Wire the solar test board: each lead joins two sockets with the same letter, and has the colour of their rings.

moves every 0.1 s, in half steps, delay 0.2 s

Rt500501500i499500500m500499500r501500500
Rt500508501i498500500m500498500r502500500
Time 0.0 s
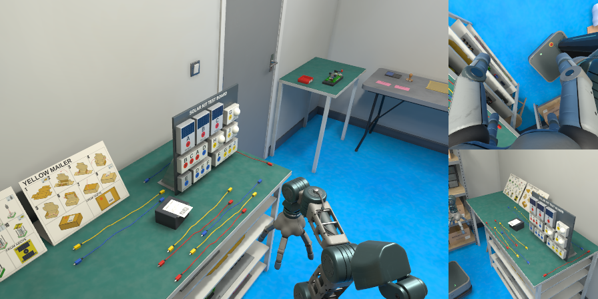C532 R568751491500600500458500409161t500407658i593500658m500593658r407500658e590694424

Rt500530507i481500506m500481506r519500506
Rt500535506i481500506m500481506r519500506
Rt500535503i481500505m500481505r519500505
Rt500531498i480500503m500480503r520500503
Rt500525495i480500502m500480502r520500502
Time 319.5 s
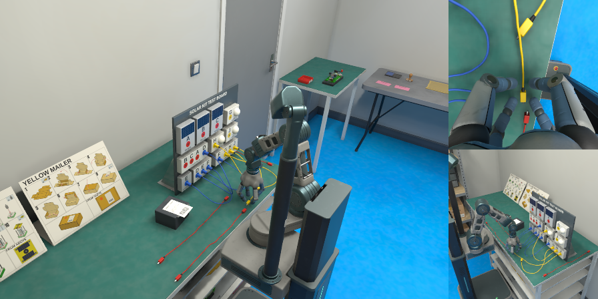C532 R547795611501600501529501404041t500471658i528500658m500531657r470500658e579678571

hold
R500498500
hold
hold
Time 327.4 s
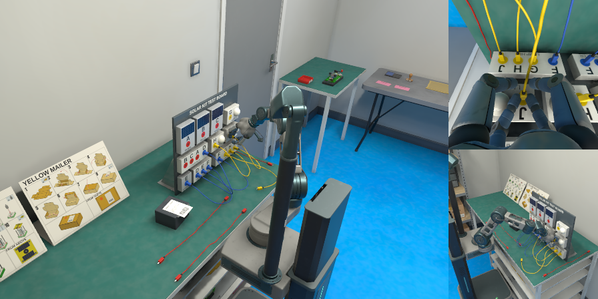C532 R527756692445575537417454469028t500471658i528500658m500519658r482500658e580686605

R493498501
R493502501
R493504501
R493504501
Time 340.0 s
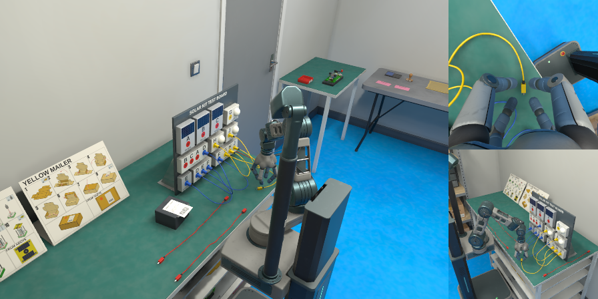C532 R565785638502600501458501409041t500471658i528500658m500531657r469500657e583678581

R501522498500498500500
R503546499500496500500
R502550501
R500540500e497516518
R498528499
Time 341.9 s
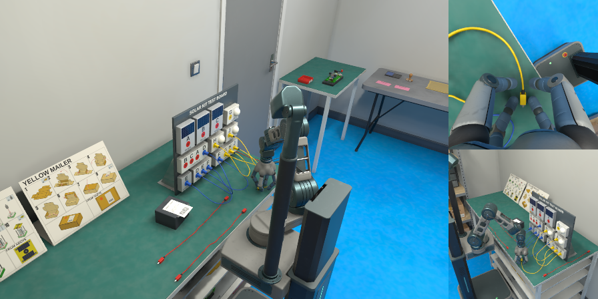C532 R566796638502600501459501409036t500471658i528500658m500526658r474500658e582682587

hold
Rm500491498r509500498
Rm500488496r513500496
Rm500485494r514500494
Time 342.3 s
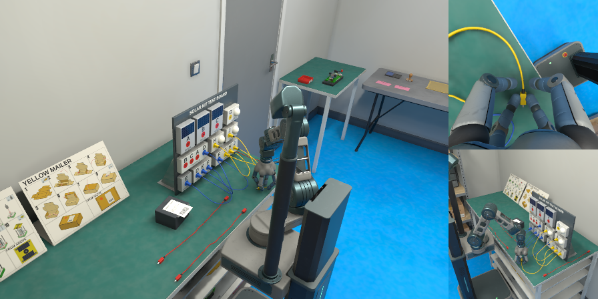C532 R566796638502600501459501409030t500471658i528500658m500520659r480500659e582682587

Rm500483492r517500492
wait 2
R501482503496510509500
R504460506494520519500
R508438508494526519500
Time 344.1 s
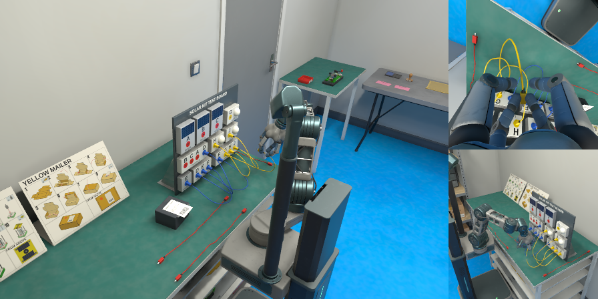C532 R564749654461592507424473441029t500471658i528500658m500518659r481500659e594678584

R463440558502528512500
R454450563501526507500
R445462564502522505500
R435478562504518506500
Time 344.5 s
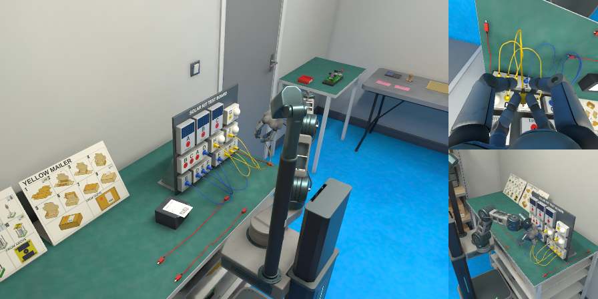C532 R558734665455588517417466456029t500471658i528500658m500518659r481500659e591679592

R434492559503512508500e471514533
R437500552504510506500e475512529
R443506543503508503500
R451506534502508501500
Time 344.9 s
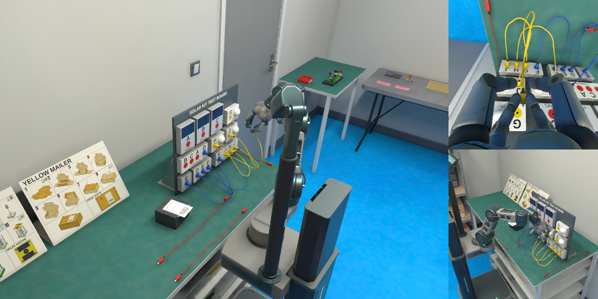C532 R546729678455586525413463467029t500471658i528500658m500518659r481500659e585682600

R458506528502510501500
R468506524499510497500
R476504516498508495500
R485502511498506495500
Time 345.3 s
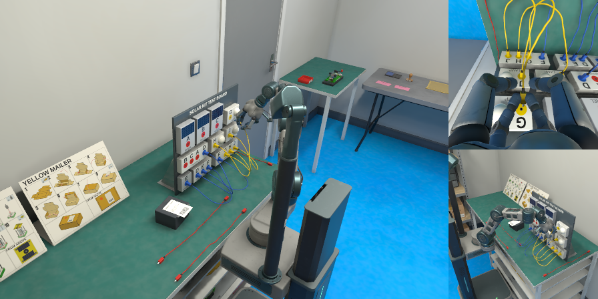C532 R535731686455585528412462472029t500471658i528500658m500518659r481500659e579683604

R492500503
hold
R500498500
hold
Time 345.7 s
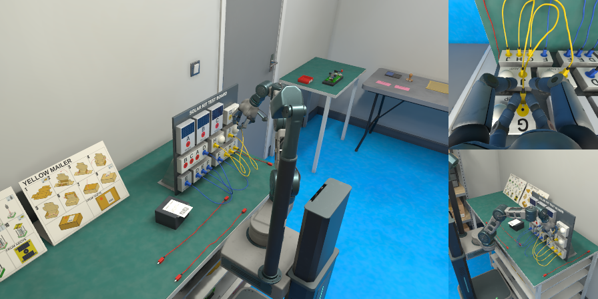C532 R532732689459587528409465477029t500471658i528500658m500518659r481500659e576684606

hold
hold
R491498507
R484498513
R481498514
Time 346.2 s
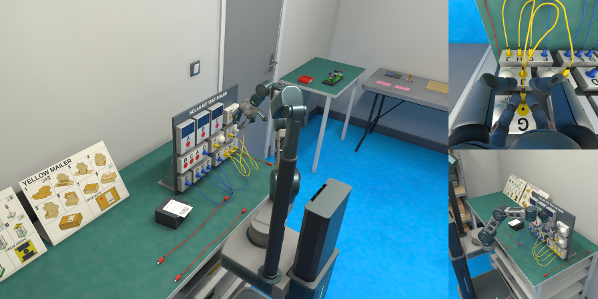C532 R532731689459586529409465477029t500471658i528500658m500518659r481500659e575684606

R487498510
R493496506502500501500
R497494503503500503500
R495494502505500509500
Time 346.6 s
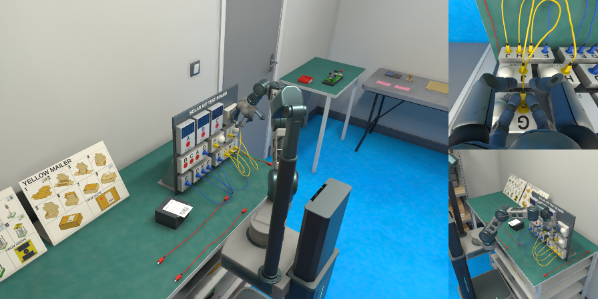C532 R528731691459587528410465477028t500471658i528500658m500518659r481500659e573685610

R494496504507500509500
R494496504507500509500
R492496503507500509500m500497498r504500498
Rm500496496r506500496
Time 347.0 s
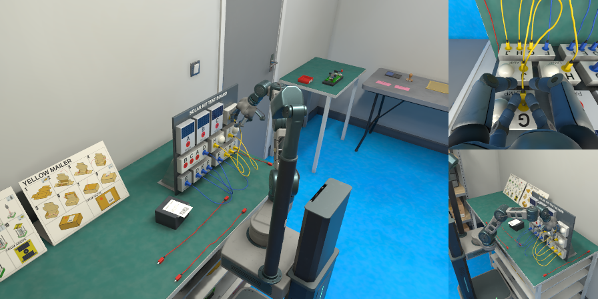C532 R528730691455584531411461476028t500471658i528500658m500518659r481500659e574684608

R492494503
Rm500492495r509500495
Rm500490496r512500494
Rm500488496r515500493
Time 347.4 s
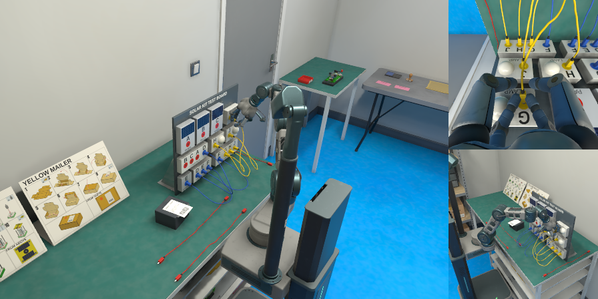C532 R528730692452581533412459475029t500471658i528500658m500518658r481500659e576684606

hold
hold
R492498503503500503500
R490496502506500507500
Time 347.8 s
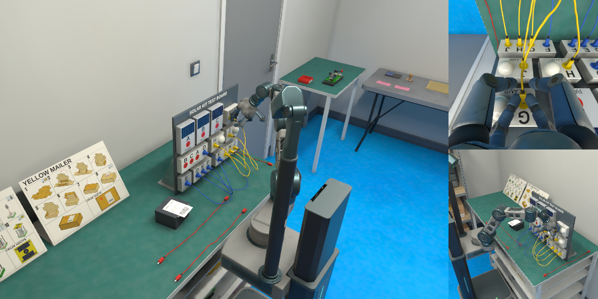C532 R528730692452581533412459475028t500471658i528500658m500518658r481500658e576684606

R490494502507500509500
R490494502509500510500m500497499r506500499
R488494504509500510500m500495499r508500498
R490494502507500509500m500493498r512500497
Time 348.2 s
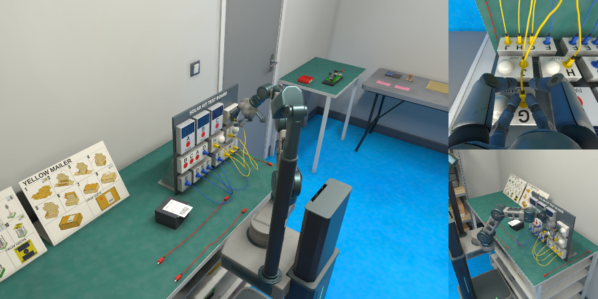C532 R528729692449579535414456474028t500471658i528500658m500517658r481500658e577683604

R490494502505498509500m500491497r514500495
Rm500489495r516500492
R490500502m500487494r516500492
R490502504
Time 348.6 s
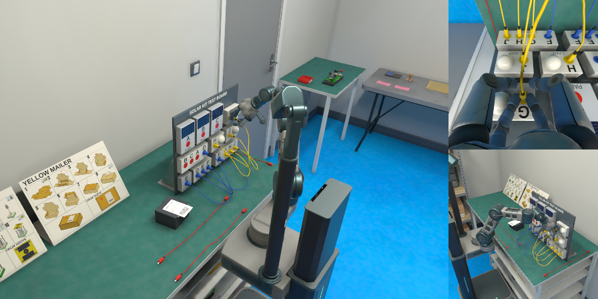C532 R527728692445574539417452472028t500471658i528500658m500518659r481500660e579682601

R490502504
R490502504
hold
R490502502
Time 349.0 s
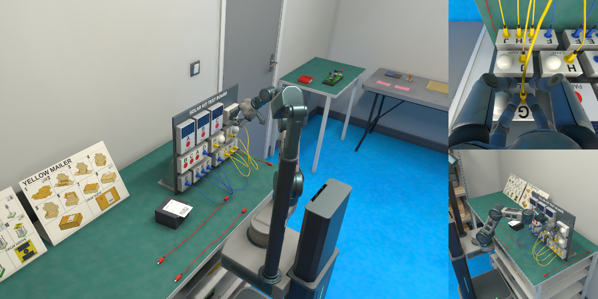C532 R527728692444573539417452472028t500471658i528500658m500518659r482500659e579682602

hold
hold
Rm500506500r494500500
Rm500508500r492500500
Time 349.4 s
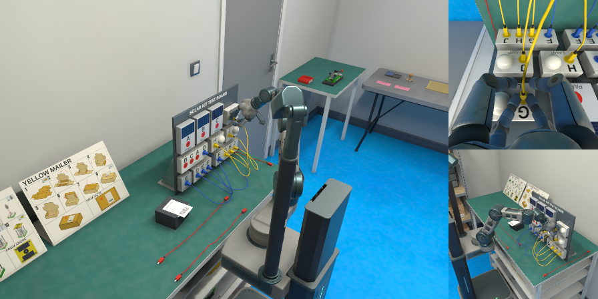C532 R527728692444573539417452471028t500471658i528500658m500518659r482500659e579682601

Rm500508499r492500499
Rm500506500r492500500
R496500500m500505502r492500502
Rm500502503r495500503
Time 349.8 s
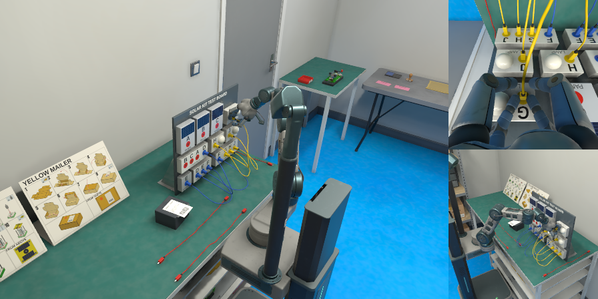C532 R526729693444573539417452471033t500471658i528500658m500523658r478500658e578682602

Rm500497502r502500502
Rm500494501r507500501
Rm500495501r508500500
hold
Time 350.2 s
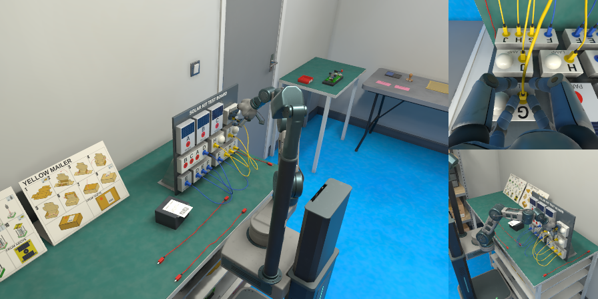C532 R526728692444573539417452471032t500471658i528500658m500522659r477500659e579682602

Rm500504499r496500500
Rm500508499r494500499
Rr492500499
R496500498502500501500m500508500r492500500
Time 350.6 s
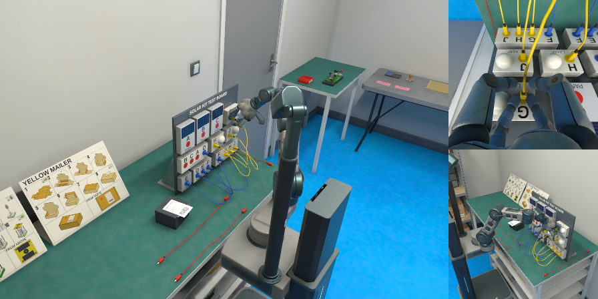C532 R526728693444573539417452471031t500471658i528500658m500521659r479500659e579682602

R502496496507500509500r493500502
R509490493514500519500m500506502r496500503
R515488489518500525500
R515492489516500524500m500495501r505500501
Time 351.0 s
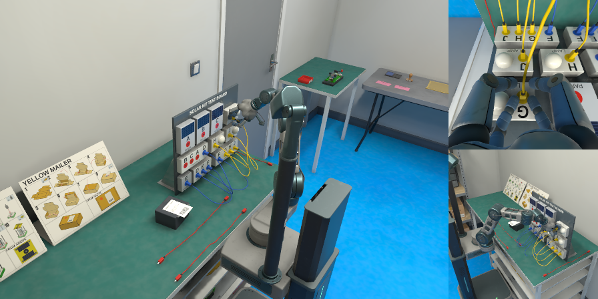C532 R526728692441569541419449470036t500471658i528500658m500526658r474500658e579681600

R509496493509500515500m500494499r505500499
R505498498504500506500m500496498r503500498
R499498497501500503500r500500498
hold
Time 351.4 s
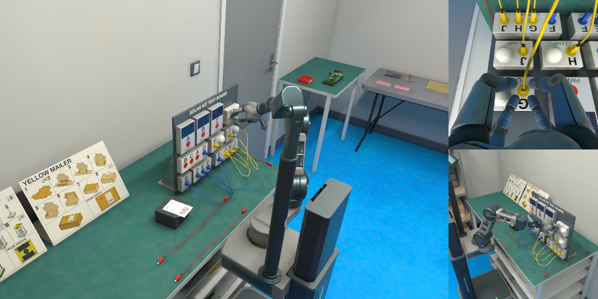C532 R528726691432556547427442465034t500471658i528500658m500524659r477500660e585680594

R500500500r499500499
hold
Rt500511500i492500501m500492500r508500500
Rt500513501r508500500
Rt500512500i492500501
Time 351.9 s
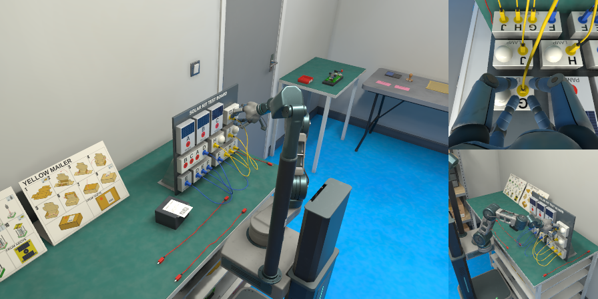C532 R528726691432556548427441465033t500472658i528500658m500524658r476500658e585680594

Ri492500500
Rt500503499i492500500
Rt500503499i491500499
Rt500504499i491500498
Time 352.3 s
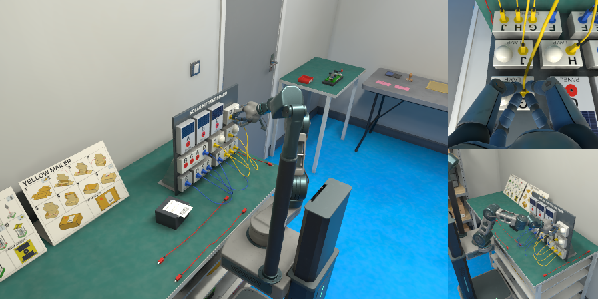C532 R529726691432556548427441465013t500485658i518500659m500516658r484500658e585680594

Rt500505498i489500497
Rt500505498i488500496
Ri487500495
Rt500505497i484500492
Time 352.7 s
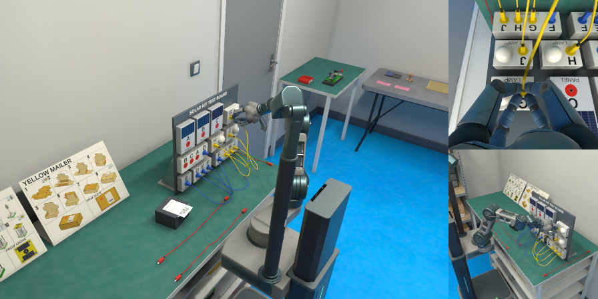C532 R529726690432556548427441465011t500486658i514500660m500516658r484500658e585680594

Ri483500491
hold
hold
R497498503
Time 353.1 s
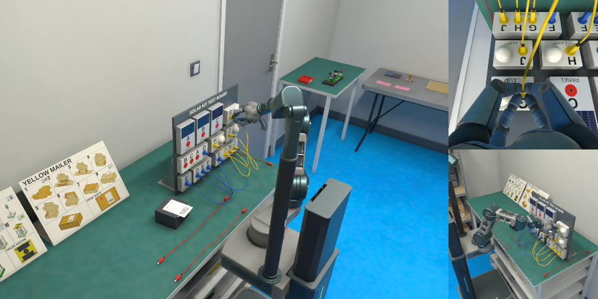C532 R529726690432556548427441465011t500486657i513500660m500516658r484500658e585680594

hold
R494498504
R491498505
R491498505
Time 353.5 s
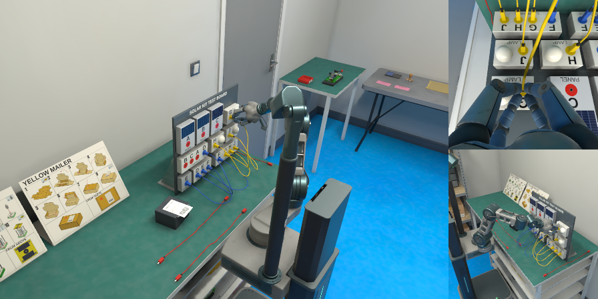C532 R529726691432556548427441465011t500486657i513500660m500516658r484500658e585680594

R489500506
hold
hold
R488502504
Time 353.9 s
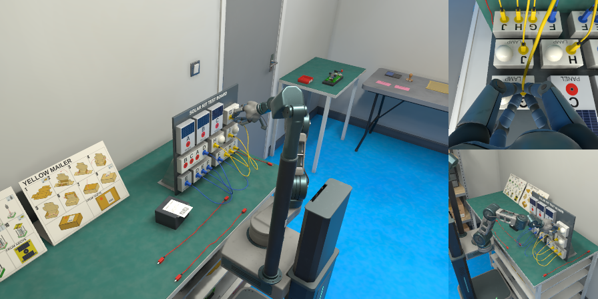C532 R529725691432556548427441465011t500486657i513500659m500516658r484500658e585680595

R485504505
R482504508
R481502509
R478500510
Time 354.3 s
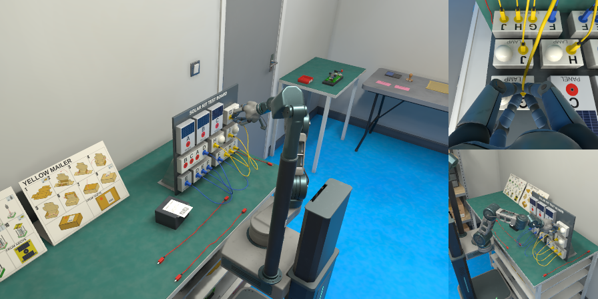C532 R528726691432556548427441465011t500486657i512500659m500516658r484500658e584680595

R478500512t500501501i495500497e496506509
Rt500502500i493500495e499506508
R481500509t500504500i491500495
Rt500506498i486500493
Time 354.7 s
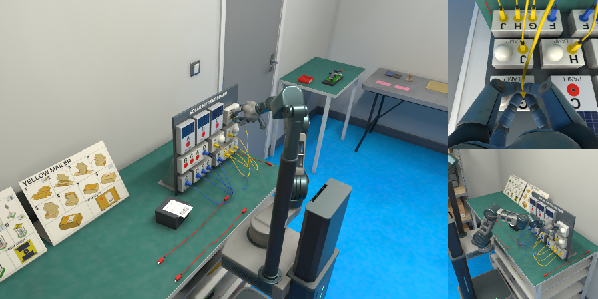C532 R527726692433557547427442465013t500484659i514500659m500516658r484500658e584680596

Rt500507497i485500493
Rt500508495i486500494
hold
R484498508
R490496504
R496494500
R503494497
